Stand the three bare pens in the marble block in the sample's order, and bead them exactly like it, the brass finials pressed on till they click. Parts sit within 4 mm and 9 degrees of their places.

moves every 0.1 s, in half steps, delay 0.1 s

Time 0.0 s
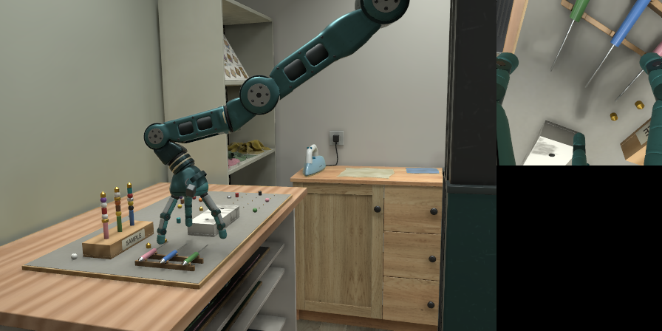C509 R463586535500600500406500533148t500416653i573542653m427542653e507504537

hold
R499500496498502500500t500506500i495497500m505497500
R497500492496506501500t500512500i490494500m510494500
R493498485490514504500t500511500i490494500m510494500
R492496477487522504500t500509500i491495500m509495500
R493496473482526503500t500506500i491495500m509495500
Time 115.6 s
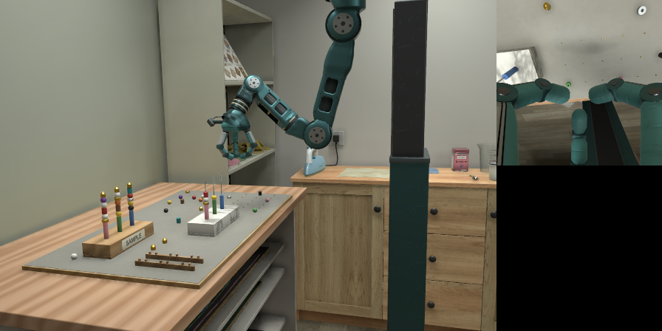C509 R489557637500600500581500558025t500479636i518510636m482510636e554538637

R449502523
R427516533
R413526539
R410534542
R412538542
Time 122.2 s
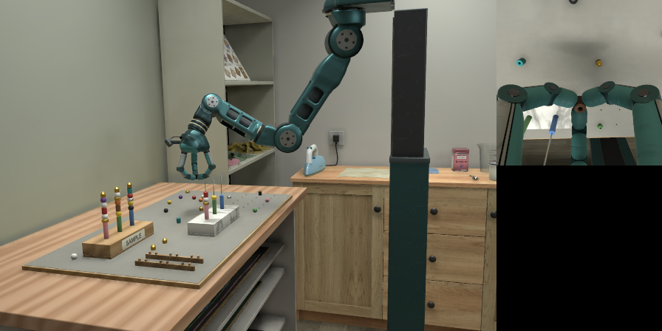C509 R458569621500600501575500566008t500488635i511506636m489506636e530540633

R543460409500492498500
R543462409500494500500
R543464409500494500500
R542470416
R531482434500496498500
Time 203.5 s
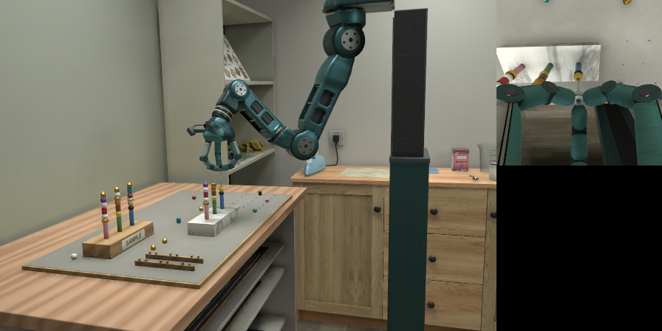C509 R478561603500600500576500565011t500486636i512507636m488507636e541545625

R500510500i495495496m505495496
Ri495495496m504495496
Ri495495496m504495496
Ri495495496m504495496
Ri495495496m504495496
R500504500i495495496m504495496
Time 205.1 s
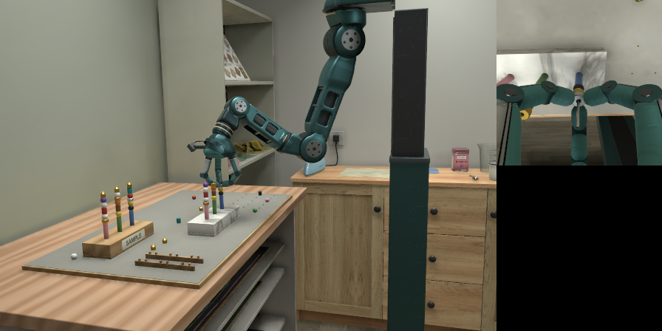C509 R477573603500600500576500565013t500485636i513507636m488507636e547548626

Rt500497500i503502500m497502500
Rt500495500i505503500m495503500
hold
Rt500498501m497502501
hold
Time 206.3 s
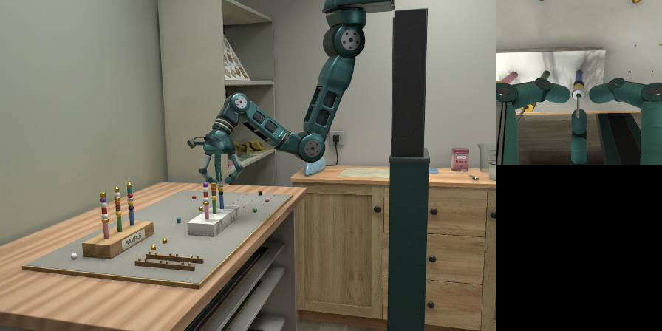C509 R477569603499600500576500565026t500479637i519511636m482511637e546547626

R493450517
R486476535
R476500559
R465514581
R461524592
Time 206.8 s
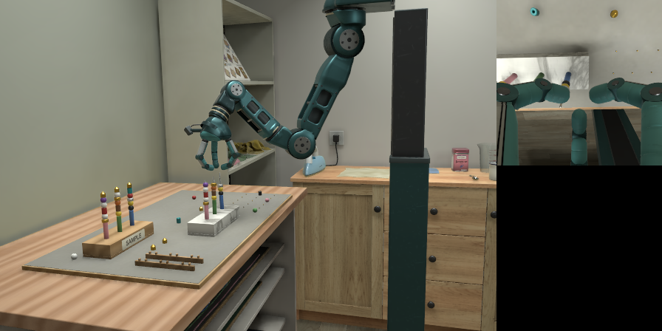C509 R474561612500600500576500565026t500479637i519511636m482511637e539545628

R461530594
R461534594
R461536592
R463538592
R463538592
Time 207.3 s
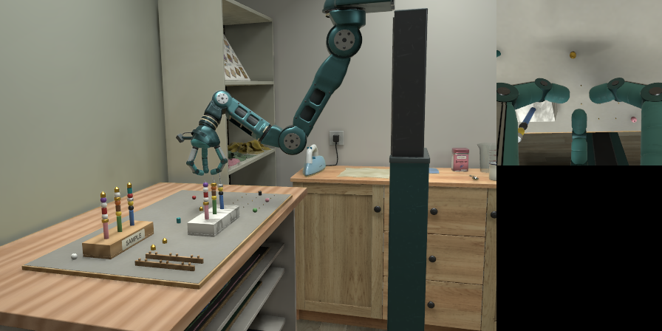C509 R463570637500600500576500565026t500479637i519511636m482511637e535542638

R463538590
R462540588
R464544587
R464546587
R465548581
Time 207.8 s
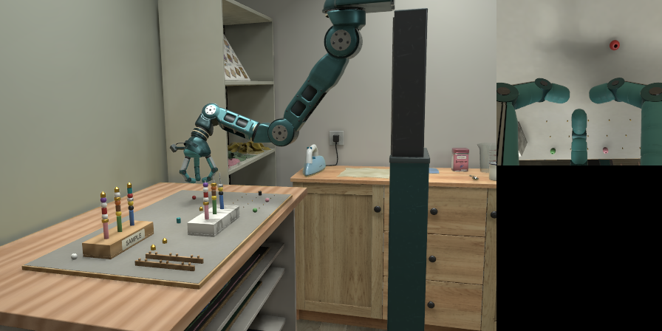C509 R453581661500600500576500565026t500479637i519511636m482511637e528537649

R470548572
R481542552
R489532528
R496518511
hold
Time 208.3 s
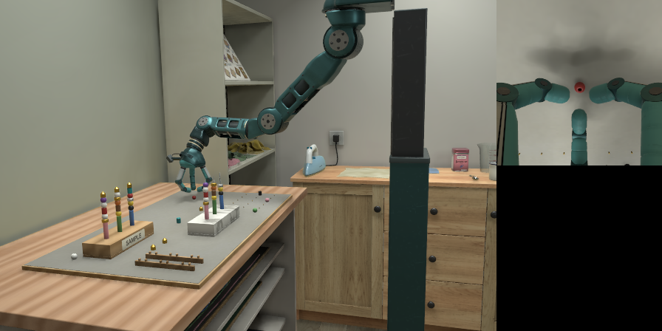C509 R447592676500600500576500565026t500479637i519511636m482511637e520527658

hold
R502512500
R500522500
R498528500
R498528498
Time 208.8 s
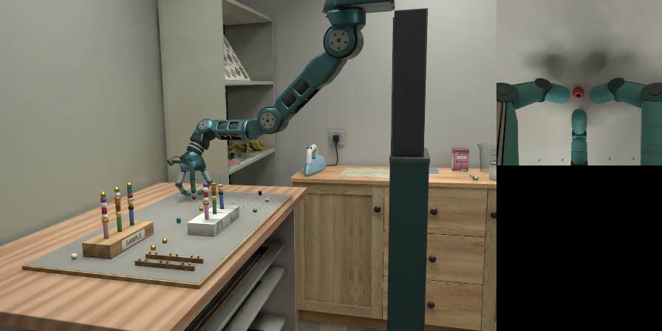C509 R447595676500600500576500565026t500479637i519511636m482511637e520527659

R500522498
R500514500
hold
hold
Rt500504500i498499501m502499500
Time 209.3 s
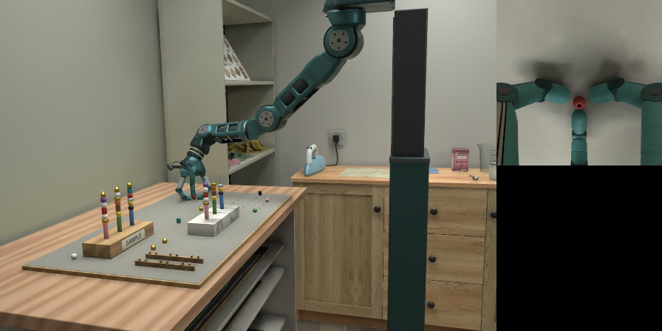C509 R447599675499600500576500565026t500479637i519511636m482511636e519526659

Rt500506500i496498501m504498500
hold
Rt500504500i495497500m504498500
Rt500504500i495497500m504498500
Rt500504500i495497500m504498500
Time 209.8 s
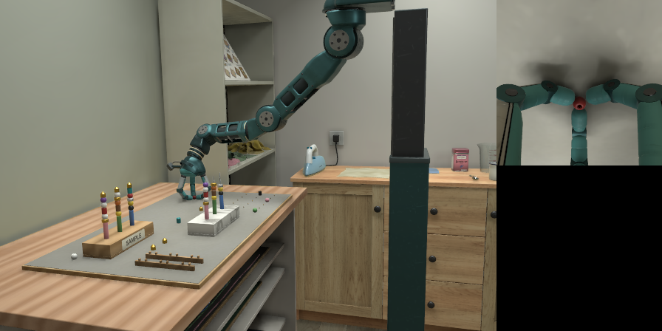C509 R447599676499600500576500565015t500485637i514508637m486508636e519526659

Rt500504500i495497500m504498500
Rt500500499i498499499m502499499
Rt500502497i496498496m504498496
Rt500504496i494496494m507496494
hold
Rm506497496
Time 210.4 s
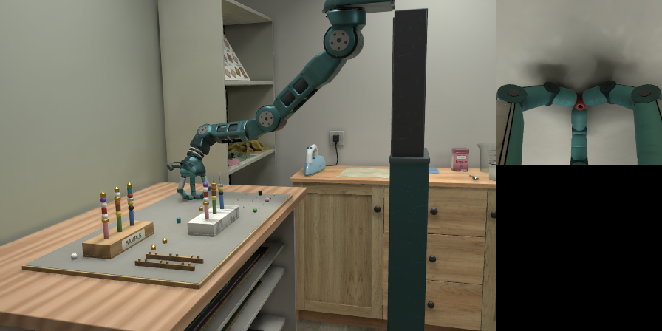C509 R447599676500600500576500565010t500488636i512507636m488507636e519526659

hold
hold
R500494500
R500484498
R503470491
R509458480
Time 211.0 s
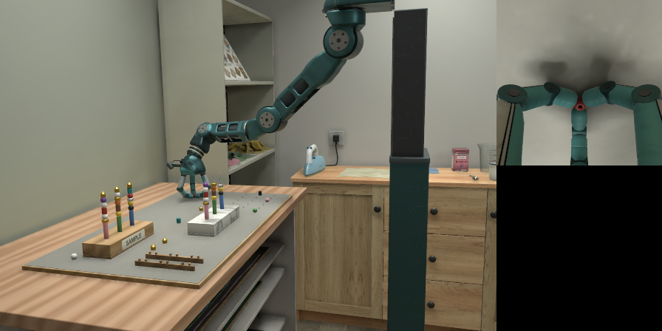C509 R447596675499600500576500565009t500488635i512507635m488507635e520527658

R519448456
R529442432
R536442417
R537444410
R537448410
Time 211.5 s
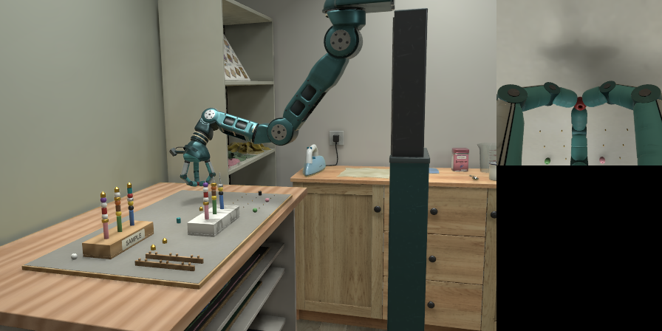C509 R454582660499600501576500565009t500488635i512507635m488507635e528536650

R535452411
R537454408
R537454408
R539454408
R539456408
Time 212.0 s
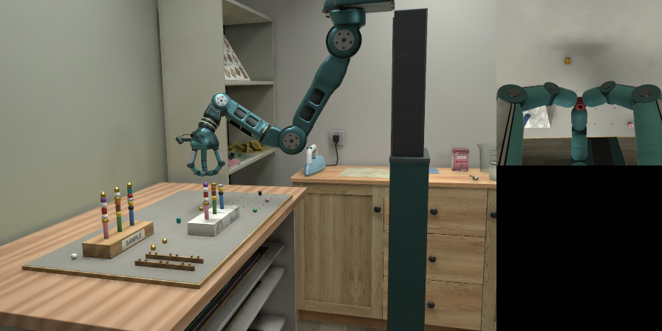C509 R464569635499600501576500565009t500488635i512507635m488507635e535542639

R539460406
R537462406
R537464408
R536470415
R527482434
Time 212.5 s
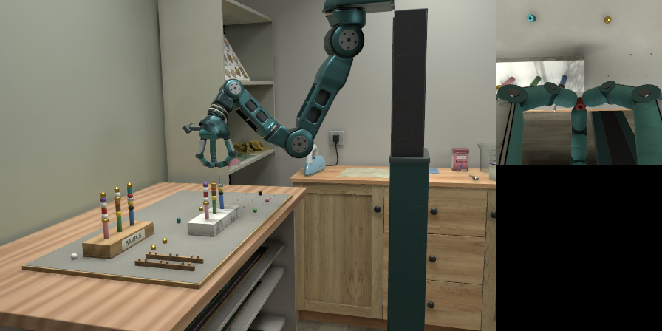C509 R474559611499600501576500565009t500488635i512507635m488507635e538544629

R519492456
R508498478
hold
hold
hold
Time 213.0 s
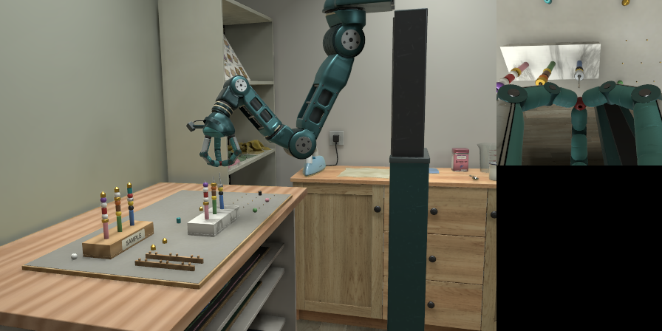C509 R477557602500600500576500565009t500488635i512507635m488507635e539544624

R498508500
R494518501
R494524501
R496524503
R498520502
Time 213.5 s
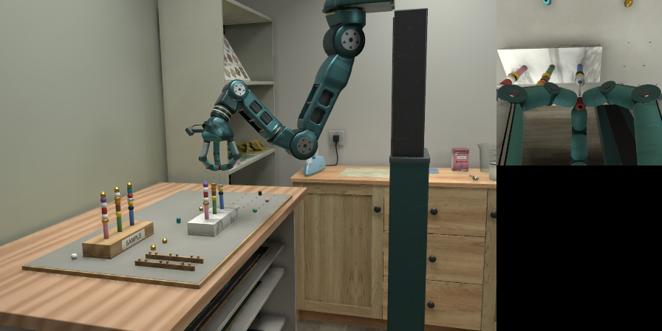C509 R476561602500600500576500565009t500488635i512507635m488507635e540545625

R500514500
hold
hold
hold
R502508500
R502518500
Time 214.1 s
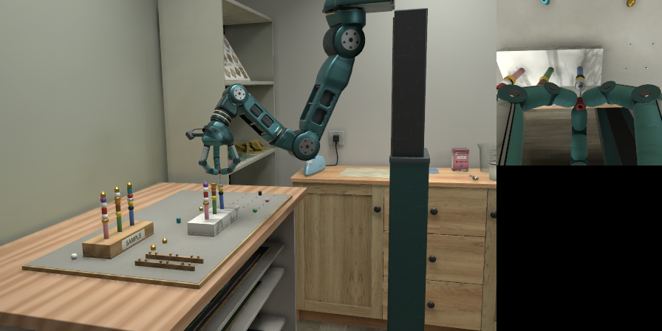C509 R476563602500600500576500565009t500488635i512507635m488507635e542545625

R502530500
R502534502
R502528502
R502516500t500502499i496497498m504497498
R502508500t500501499i499499499m502499499
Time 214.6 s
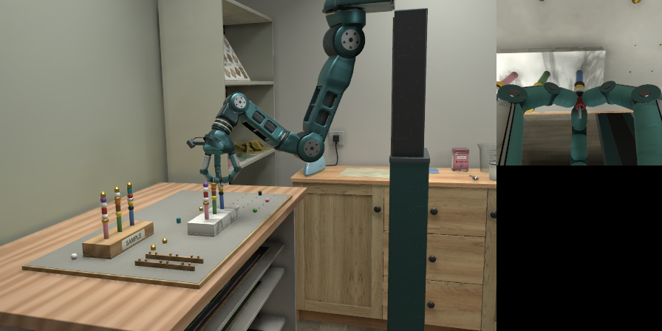C509 R477570603500600500576500565009t500488635i512507635m488507635e545547626

Rt500499500i501500500m499500500
Rt500499500
Rt500498500i501501500m498501500
Rt500497500i502501500m498501500
Rt500493500i505503500m495503500
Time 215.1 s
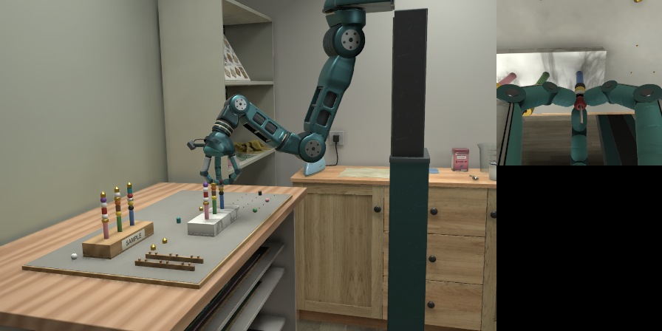C509 R477571603500600500576500565013t500486636i513507636m486508636e546547626

hold
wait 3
Rt500499501
hold
hold
R500482500
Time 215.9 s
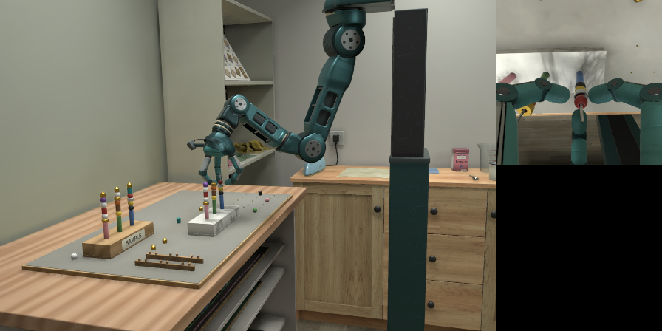C509 R477571603500600500576500565025t500479637i518510636m482511636e546547626

R498462500
R496444499
R489438498
R467462496
R442500492
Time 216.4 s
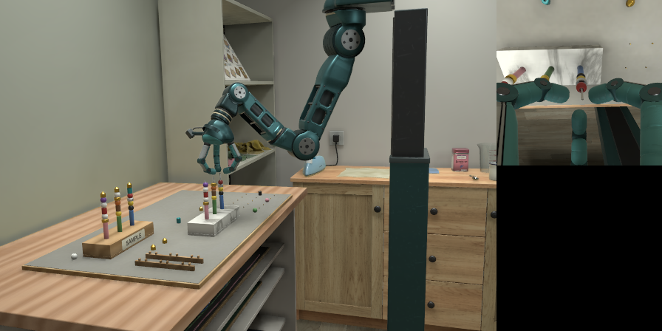C509 R476561602499600500576500565026t500478637i518510636m481511636e540545625

R425538491
R417562488
R417578488
R425586489
R436592491
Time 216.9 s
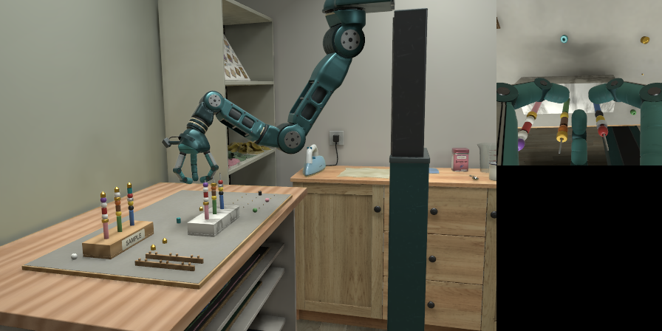C509 R457571600501600500576499565026t500478637i518510636m481511636e530539623

R446590493
R465574496
R482550499
R494526499
hold
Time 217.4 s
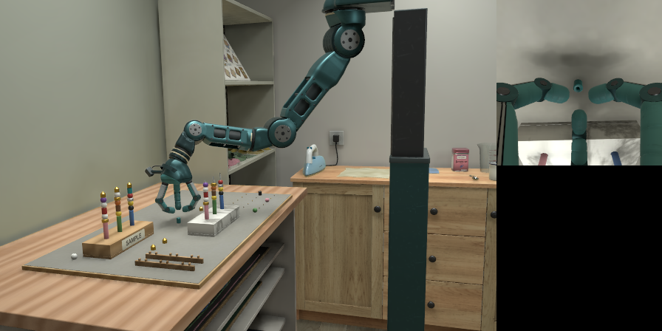C509 R445591598500600500576499565026t500478637i518510636m481511636e523534622

hold
hold
R500512500
R500524500
R500530500
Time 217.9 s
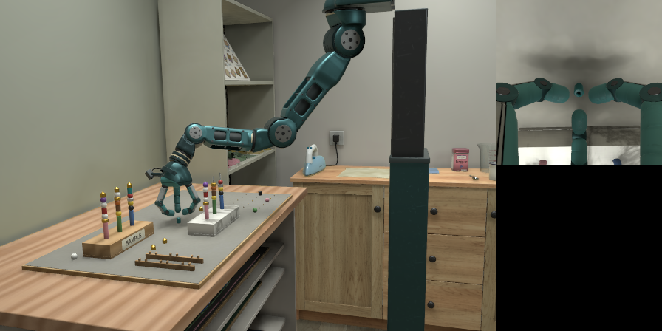C509 R445593598500600500576500565026t500478637i518510636m481511636e523535622

R500528500
R500520498
R500512498
R500506500
hold
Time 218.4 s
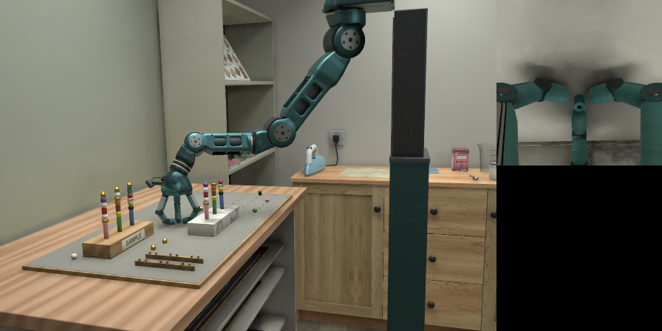C509 R445599598500600500576500565026t500479637i518510636m481511636e523534622

hold
Rt500503500i498499500m502499500
Rt500505500i496498500m504498500
hold
R502502500t500504500i496498500m504498500
Rt500504500i496498500m504498500
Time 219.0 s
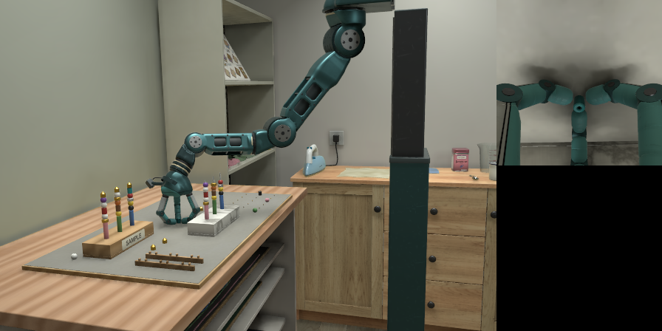C509 R445599598499600500576500565017t500484636i514508636m485509636e523534622

Ri496498500m504498500
Rt500504500i496498500m504498500
Rt500504500i496498500m504498500
Rt500500499i499499499m501500499
Rt500501498i496498497m503498497
Rt500503497i494497495m506497495
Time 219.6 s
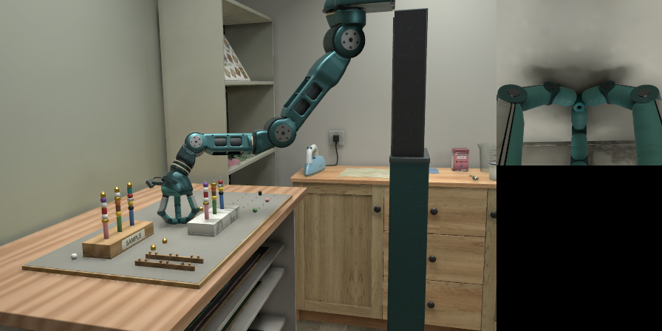C509 R445599598499600500576500565010t500487636i511507636m488507636e523534622

Rt500504497
hold
Rm505497497
hold
hold
R500494500
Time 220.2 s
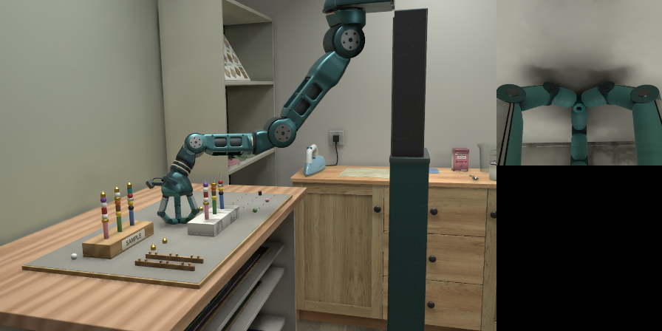C509 R445599598500600500576500565008t500487635i511506635m489506635e523534622

R500484500
R502466502
R509448503
R523428504
R539416505
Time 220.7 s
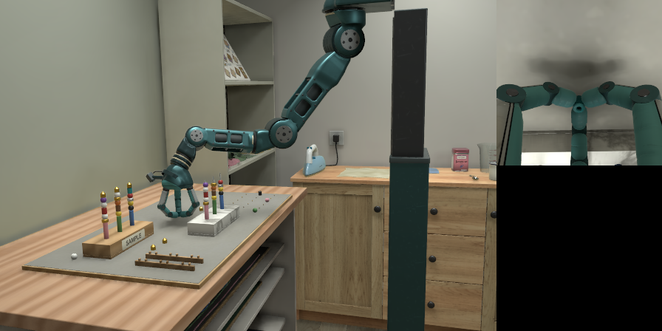C509 R446592598499600500576500565008t500487635i511506635m489506635e525535622

R552412509
R561414510
R569420510
R573426512
R575432513
